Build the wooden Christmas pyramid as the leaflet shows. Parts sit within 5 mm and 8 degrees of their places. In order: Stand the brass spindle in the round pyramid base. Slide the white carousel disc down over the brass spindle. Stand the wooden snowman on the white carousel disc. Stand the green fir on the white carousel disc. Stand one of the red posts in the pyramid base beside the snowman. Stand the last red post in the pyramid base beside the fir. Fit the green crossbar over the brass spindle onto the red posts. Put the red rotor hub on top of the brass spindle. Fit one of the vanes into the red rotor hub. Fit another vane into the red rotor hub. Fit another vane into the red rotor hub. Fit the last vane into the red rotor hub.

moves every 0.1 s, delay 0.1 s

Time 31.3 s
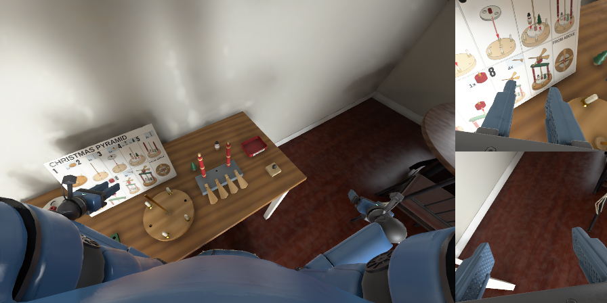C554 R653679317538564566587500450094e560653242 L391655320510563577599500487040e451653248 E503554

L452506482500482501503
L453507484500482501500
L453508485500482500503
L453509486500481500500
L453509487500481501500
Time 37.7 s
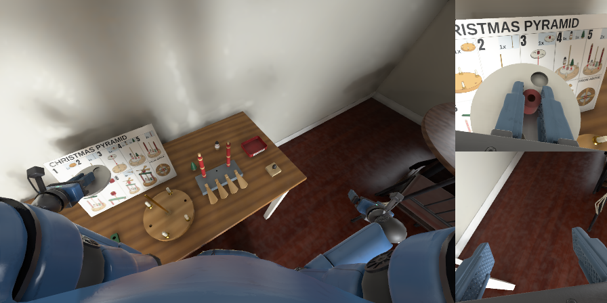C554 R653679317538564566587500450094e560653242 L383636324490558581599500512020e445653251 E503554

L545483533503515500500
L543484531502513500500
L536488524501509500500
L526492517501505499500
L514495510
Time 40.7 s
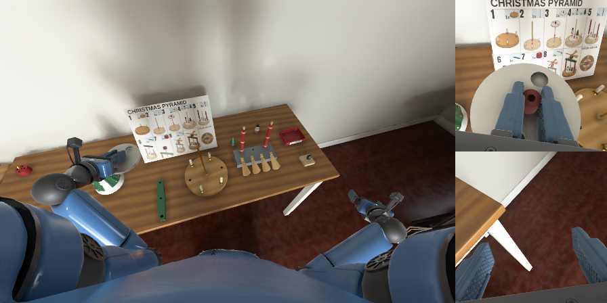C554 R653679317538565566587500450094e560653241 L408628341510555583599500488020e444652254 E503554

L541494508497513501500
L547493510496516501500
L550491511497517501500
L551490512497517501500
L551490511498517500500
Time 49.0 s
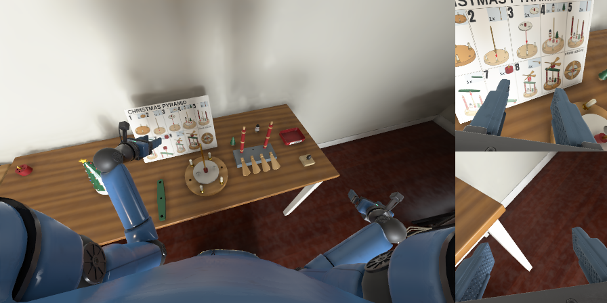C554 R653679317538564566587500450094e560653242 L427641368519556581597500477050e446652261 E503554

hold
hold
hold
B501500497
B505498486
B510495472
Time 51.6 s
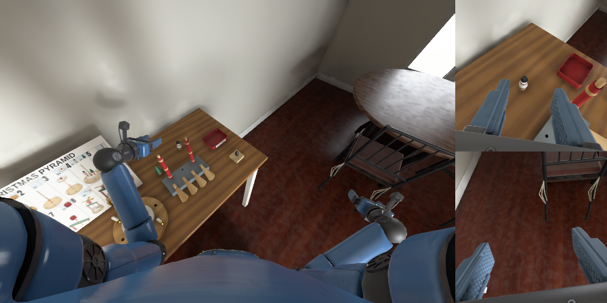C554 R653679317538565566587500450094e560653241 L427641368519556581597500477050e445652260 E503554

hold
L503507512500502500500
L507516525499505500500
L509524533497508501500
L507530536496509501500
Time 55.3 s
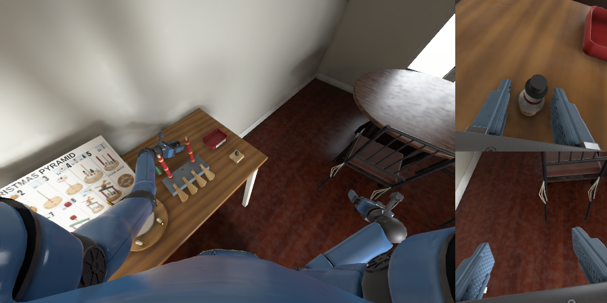C554 R653679317538564566587500450094e560653242 L435700406545556570584500445040e434637296 E503554

L500499500500500500467
hold
hold
hold
L499488499499501501500
L497474497
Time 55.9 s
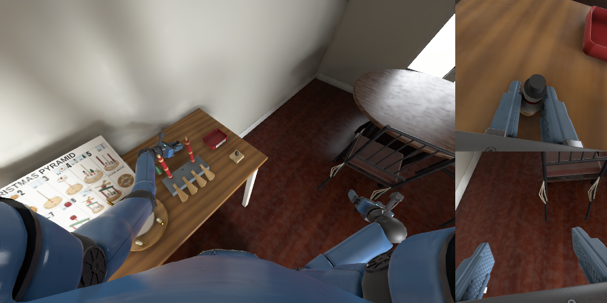C554 R653679317538564566587500450094e560653242 L435700406545556570584500445026e434637296 E503554

L494463492498501502500
L491457487496501502500
L490453484496498502500
L491452482497495501500
L492452482498493501500
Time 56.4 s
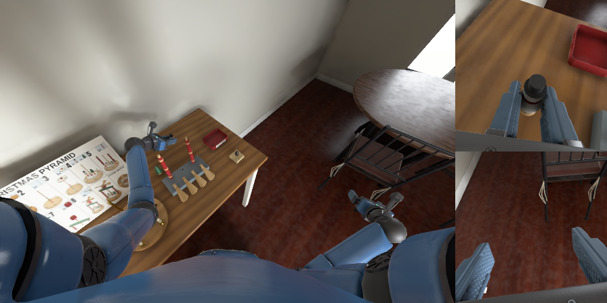C554 R653679317538564566587500450094e560653242 L431677400542561567584500446026e436642288 E503554

L493451482499491501500
L493451482500490500500
L493451483501489499500
L493450483501488499500
L492450483502487499500
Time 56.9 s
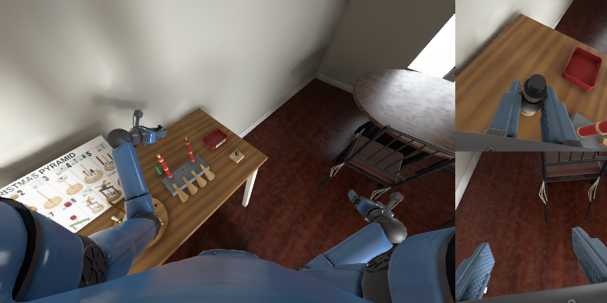C554 R653679317538564566587500450094e560653242 L427650390529562573593500463026e438646280 E503554

L493451483504487499500
L494453484506489498500
L496461487504494499500
L498472491502498500500
L499486496
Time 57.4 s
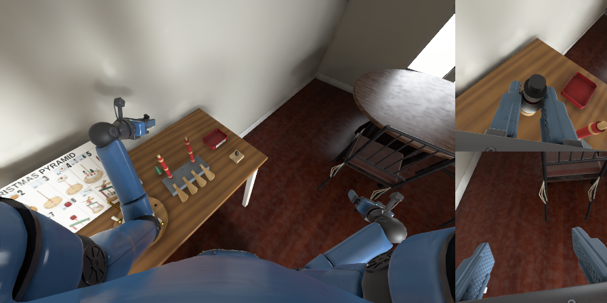C554 R653679317538564566587500450094e560653242 L423626381516556581598500481026e439646279 E503554

L500496499
hold
hold
hold
B500494507
B501485519
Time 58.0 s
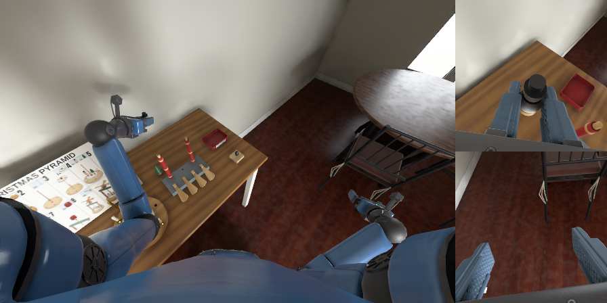C554 R653679317538564566587500450094e560653242 L424624381516556581598500481026e438646280 E503554

B501474532
B502464542
B503456552
B504451560
B504447565
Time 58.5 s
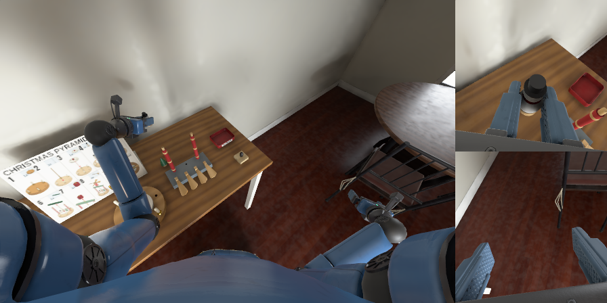C554 R653679317538564566587500450094e558653241 L424624381516556582598500481026e437646282 E503554

B504445567
L499501501 B505446567
B505449564
B504453558
B502460550
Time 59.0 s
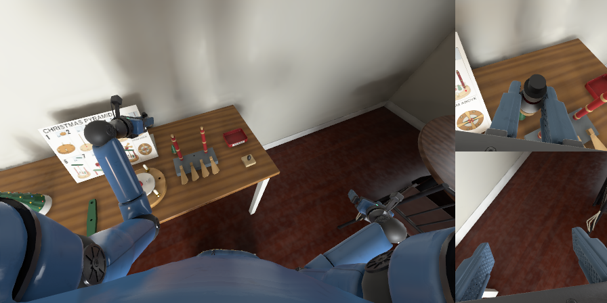C554 R653679317538565566587500450094e558653241 L423624381516556582598500481026e436646281 E503554

B502468540
B501477528
B500488516
hold
hold
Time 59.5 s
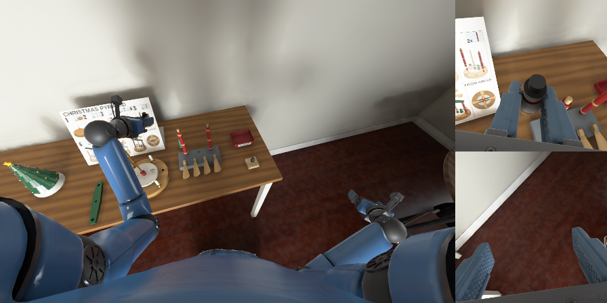C554 R652680317538565566587500450094e559653242 L423624381515556581598501481026e437646279 E503554

hold
hold
hold
hold
hold
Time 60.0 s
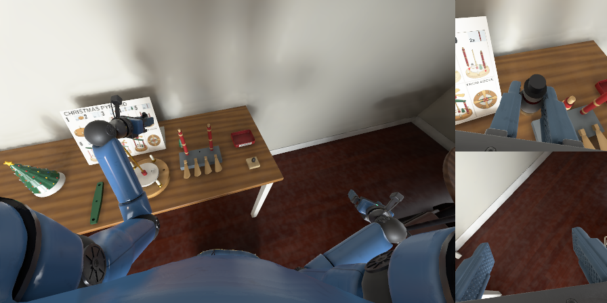C554 R653679317538564566587500450094e560653242 L423624381516556581598500481026e438646279 E503554

hold
hold
L485504498499502500500
L471508497499504500500
L462512494498507500500
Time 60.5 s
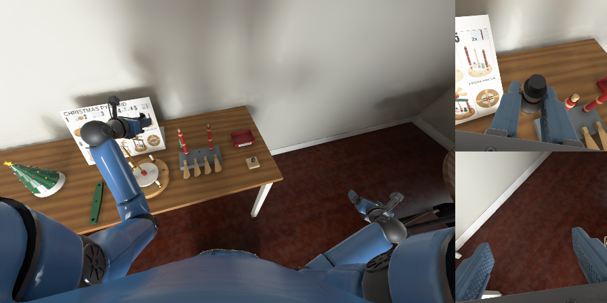C554 R653679317538564566587500450094e560653242 L419625380517557581598500479026e437646280 E503554

L457517491496508501500
L457522487496508502500
L460526483496507502500
L465530480496505501500
L471534478496504501500
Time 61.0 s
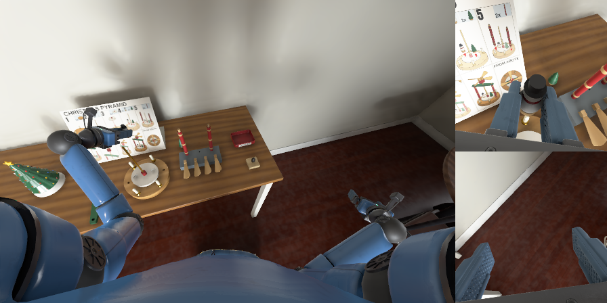C554 R653679317538564566587500450094e561653242 L397637373527562574594500465026e426643279 E503554

L477538476497503502500
L481540475
L487542475
L493543475500499499500
L500543477502498499500
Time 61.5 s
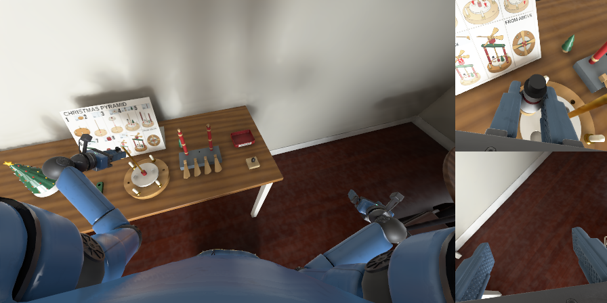C554 R653679317538564566587500450094e560653242 L386659360529565571593500462026e426646270 E503554

L506543479504498499500
L511541484506498498500
L513536489507498497500
L509529494
L504521499501500500500
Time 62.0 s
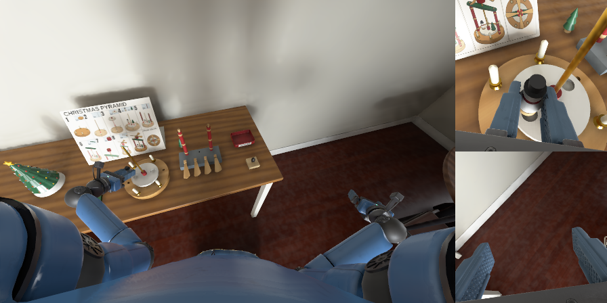C554 R653679317538564566587500450094e560653242 L391681351529557577594500465026e437651259 E503554

L501511500
L500503500
L500500500
hold
hold
hold
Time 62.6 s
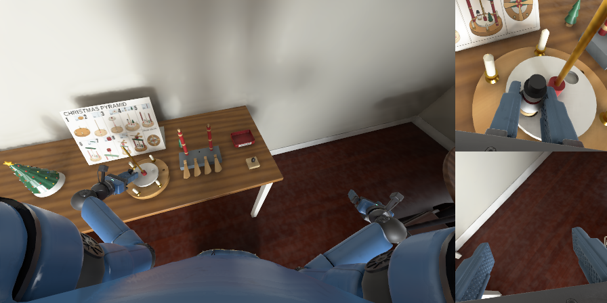C554 R653679317538564566587500450094e560653242 L391685351529557577594500465026e438651258 E503554

L500500500
L502501500
L502502499
L501503499
L500504500
L500504500
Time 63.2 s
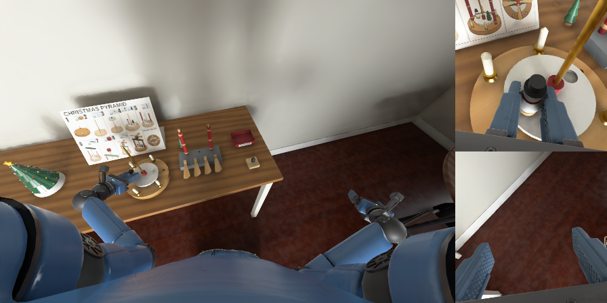C554 R653679317538564566587500450094e560653242 L392686351529557577594500465026e439651257 E503554

L500503500
hold
hold
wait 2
L500500500500500500512
hold
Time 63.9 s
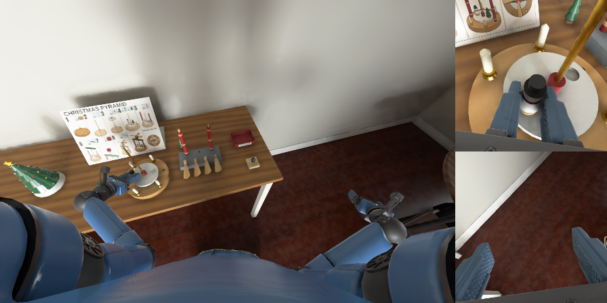C554 R653679317538564566587500450094e560653242 L392688351529557577594500465026e439651258 E503554

hold
hold
hold
hold
hold
hold
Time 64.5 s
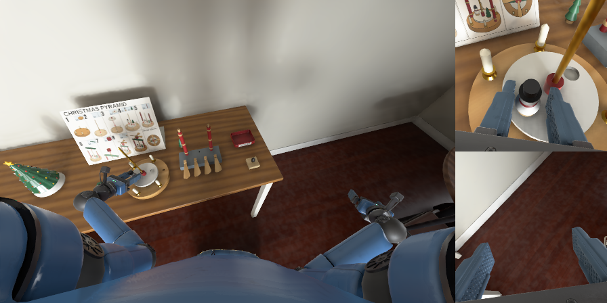C554 R653679317538564566587500450094e560653242 L392688351529557577594500465038e439651258 E503554

L498489494
L496477487
L497470483
L503467481
L516467482
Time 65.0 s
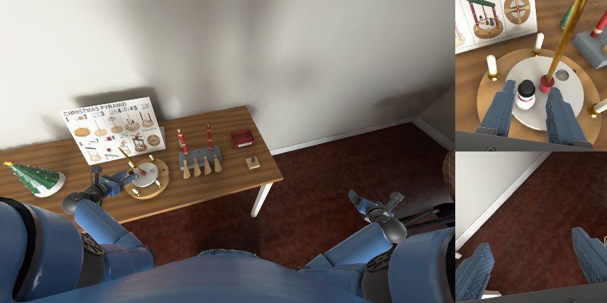C554 R653679317538564566587500450094e560653242 L391678345528557577594500465038e440652256 E503554

L529468486500497499503
L538474495499492500500
L540481505497487501505
L535489516495485501500
L529495526495485500506
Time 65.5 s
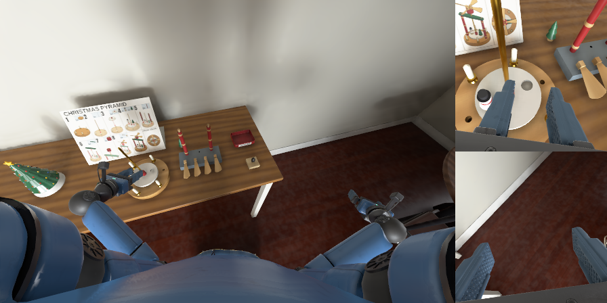C554 R653679317538564566587500450094e560653242 L408664343516560579598500480043e453653246 E503554

L523502537495486500500
L520507544495489500500
L517511547496494500500
L516514548
L516515548499502500500
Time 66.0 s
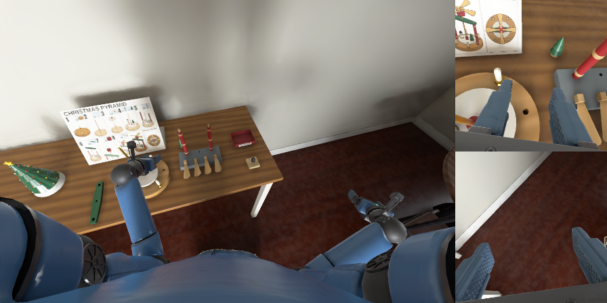C554 R653679317538564566587500450094e560653242 L420667365501567575600500499045e451653250 E503554

L516516547499506500500
L516518547500509500500
L517519546501511499500
L517520545502513499500
L517520542502514499500
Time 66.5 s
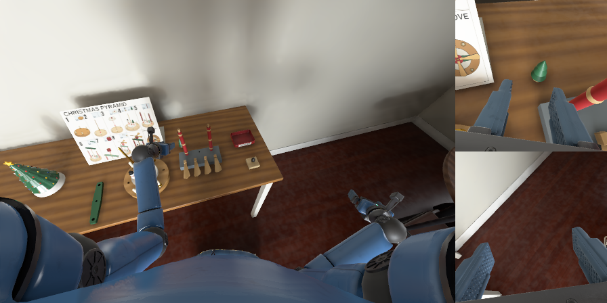C554 R653679317538564566587500450094e560653242 L430676391512567574599500485045e446650269 E503554

L514518533502512499500
L510514522502509499500
L504507511
L500501503501501500500
hold
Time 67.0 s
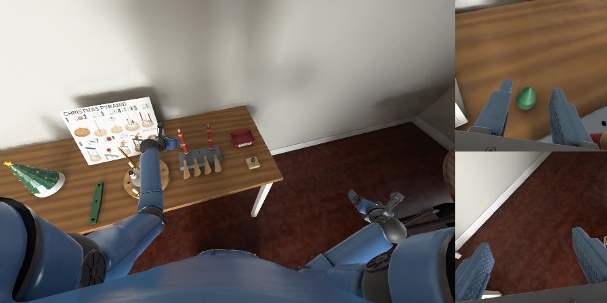C554 R653679317538565566587500450094e560653242 L436684404524564573595500469045e442645284 E503554

hold
L500511504
L502521509
L503522511
L502520509
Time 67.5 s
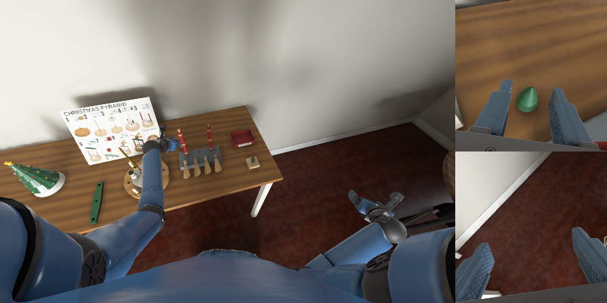C554 R653679317538564566587500450094e560653242 L436689406524564573595500469045e442644286 E503554

L502516507
L502511505
L501505502
hold
hold
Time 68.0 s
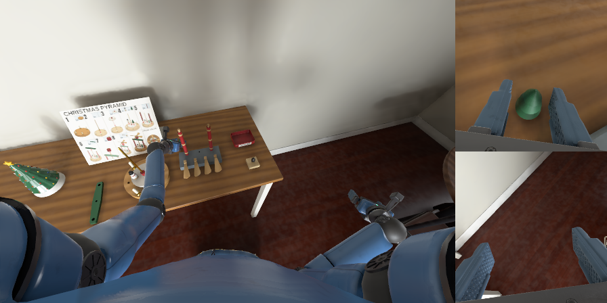C554 R653679317538564566587500450094e560653242 L437696409524564573595500469045e442641291 E503554

L500500500500501500460
L500500500500501500460
L500500500500500500460
hold
L500500500500500500470
hold
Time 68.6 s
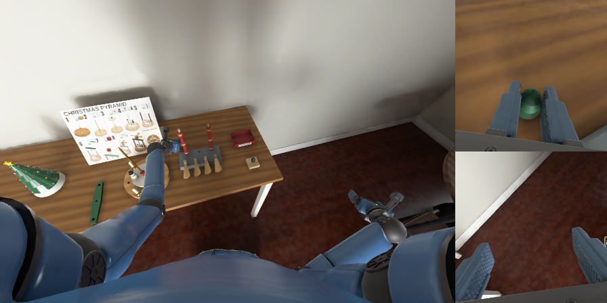C554 R653679317538564566587500450094e560653242 L437696409524564573595500468026e442641291 E503554

hold
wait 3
L499492498499499500500
L496486495499498500500
L490485484499495500500
L484487472498491500500
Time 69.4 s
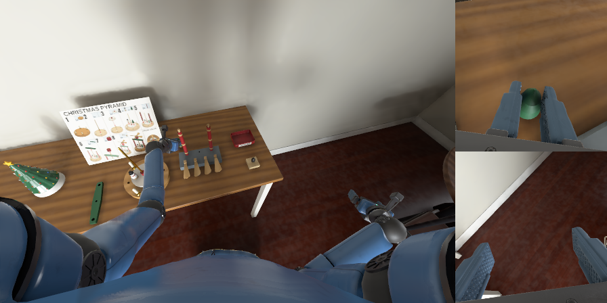C554 R653679317538565566587500450094e560653242 L436692407523565573596500471025e442642289 E503554

L480487461498488500500
L480484456498486500500
L482482454498486499500
L484480454499486499500
L485478454500487499500
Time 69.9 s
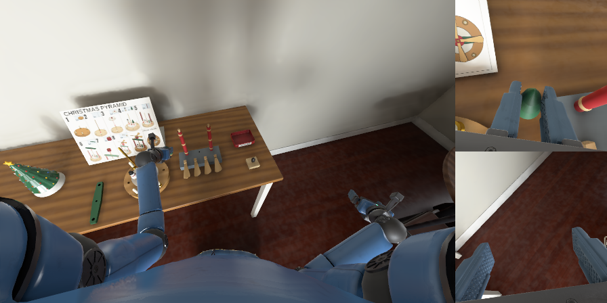C554 R653679317538564566587500450094e560653242 L426684385506568574600498494025e446650268 E503554

L484478455501488499500
L480482458502490498500
L475488463503491498500
L472499474504493499500
L474509485503496500500
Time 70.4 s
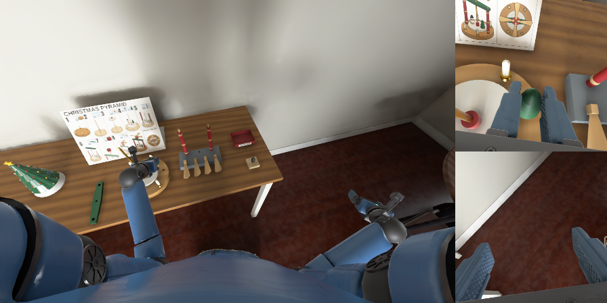C554 R653679317538564566587500450094e560653242 L414674362492565576599495514025e452653248 E503554

L484515494
L494516498
L499510500
hold
hold
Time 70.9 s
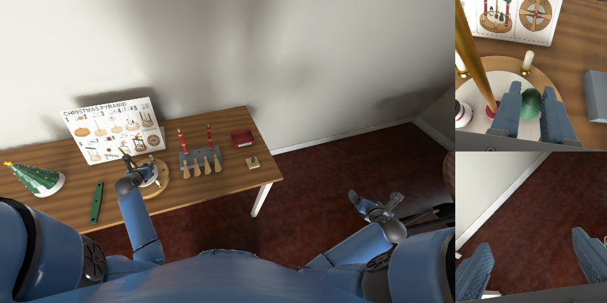C554 R653679317538564566587500450094e560653242 L409681360491563577598495516025e453653245 E503554

hold
L500500500
hold
L501501500
L501502499
L501503499
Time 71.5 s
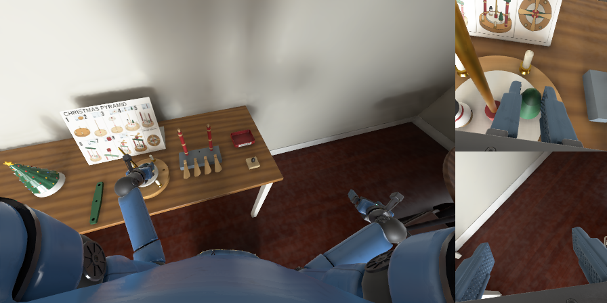C554 R653679317538564566587500450094e560653242 L409681360491563577598495516025e453653245 E503554

L500504500
L500504500
L500504500
hold
hold
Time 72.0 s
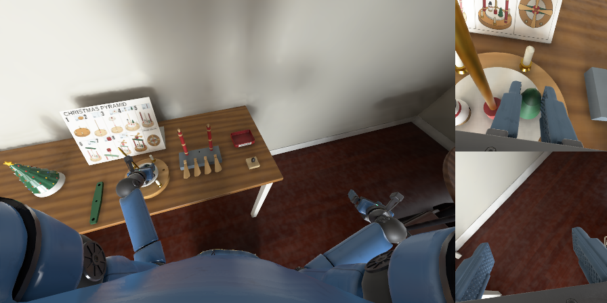C554 R653679317538564566587500450094e560653242 L409683359491563577598495516025e454653245 E503554

hold
hold
L500500500501500500513
hold
hold
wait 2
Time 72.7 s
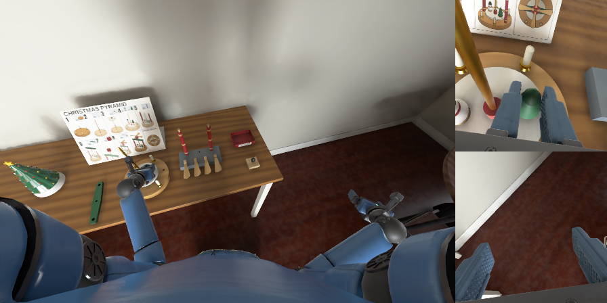C554 R653679317538564566587500450094e560653242 L409683360491563577599495516029e454653245 E503554

hold
hold
hold
L501489494
L502478487
L504473486
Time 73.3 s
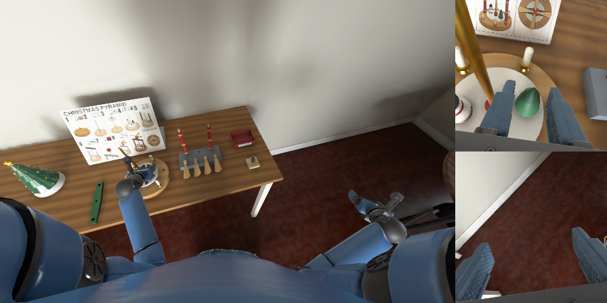C554 R653679317538564566587500450094e560653242 L409680358491563577598494516038e454653244 E503554

L508472489499502500506
L516473500497507501500
L525476511495511502509
L532480522495514502500
L537483529497516502500
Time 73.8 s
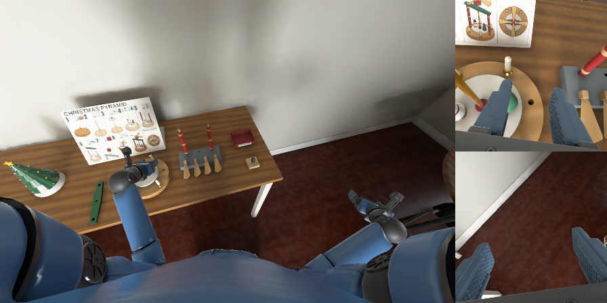C554 R653679317538564566587500450094e560653242 L418666358498567575600497505047e454653245 E503554

L538484532499516501500
L538486532501515501500
L538487533503514500500
L536489532503512499500
L528493527503510500500
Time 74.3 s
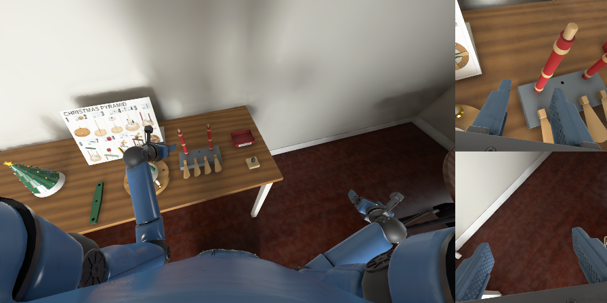C554 R653679317538564566587500450094e560653242 L439658375518566573597499477047e448652261 E503554

L519497520503507500500
L510499510
hold
hold
hold
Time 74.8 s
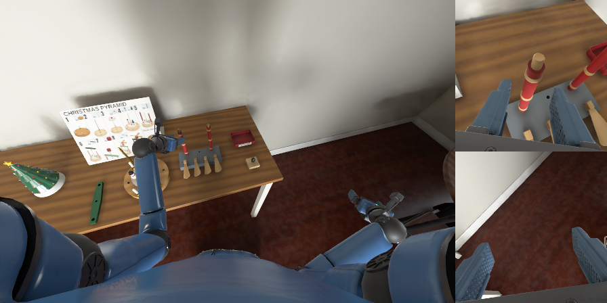C554 R653679317538564566587500450094e560653242 L446657383524564573595500469047e448650268 E503554

hold
hold
L502508510
L505516519
L506518521
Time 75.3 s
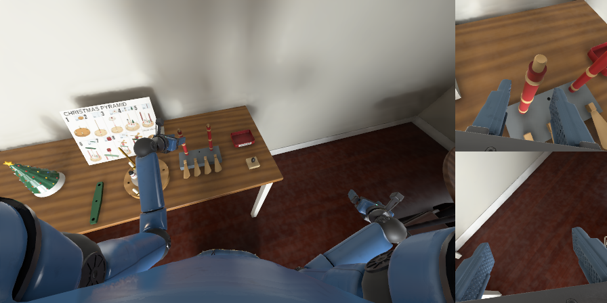C554 R653679317538564566587500450094e560653242 L447659386524564573595500469047e448650269 E503554

L506516519
L505513515
L503509510
L501504504
hold
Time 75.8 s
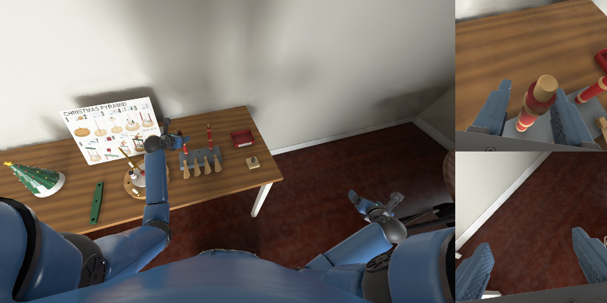C554 R653679317538564566587500450094e560653242 L450667394524564573595500469047e448649274 E503554

L500499500
L500500500500500500460
L500500500500500500460
L500500500500500500460
hold
L500500500500500500460
L500499500500500500469
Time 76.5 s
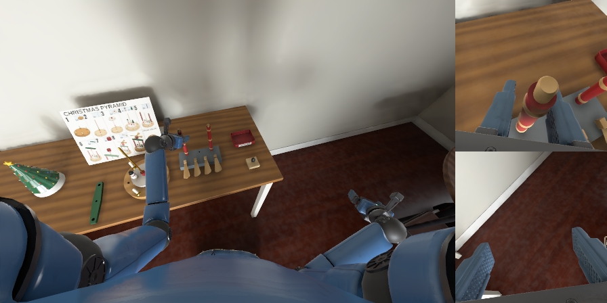C554 R653679317538564566587500450094e560653242 L450667394524564573595500469030e448649274 E503554

hold
hold
hold
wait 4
L500489499
L499479499
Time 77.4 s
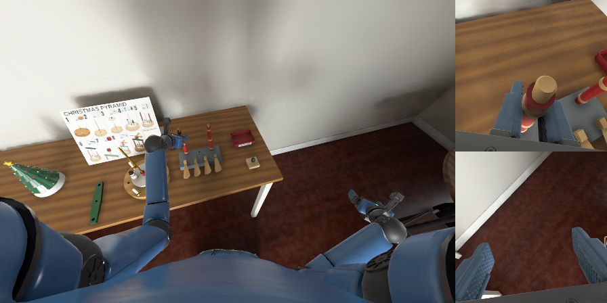C554 R653679317538564566587500450094e560653242 L450667394524564573595500469022e448649274 E503554

L496478499
L490480497
L479478493500499499500
L468474489499498500500
L461473486499497500500
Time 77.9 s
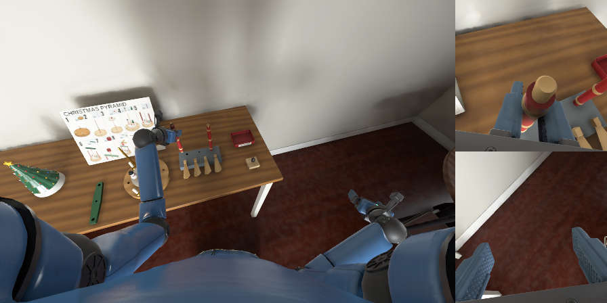C554 R653679317538564566587500450094e560653242 L443654391523564573595500470022e446648277 E503554

L458473485500496500500
L457476484500496500500
L456478483499496500500
L455480482499495500500
L454483481500494501500
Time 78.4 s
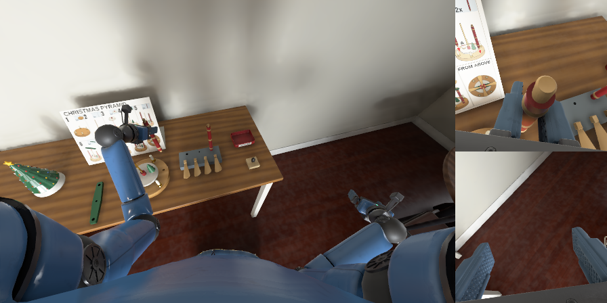C554 R653679317538564566587500450094e560653242 L419640383518565574597499477022e438646279 E503554

L454487479500494501500
L453490478499493500500
L453496476499492500500
L455503475499491500500
L458511473500490500500
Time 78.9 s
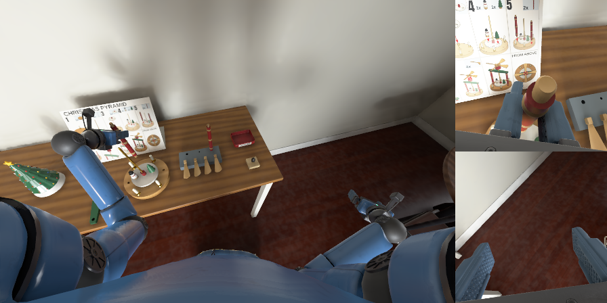C554 R653679317538564566587500450094e560653242 L393635370508566575600500490022e430645277 E503554

L462519471500489500500
L471528470500488501500
L482535471500488501500
L495538475501490500500
L505536480502492500500
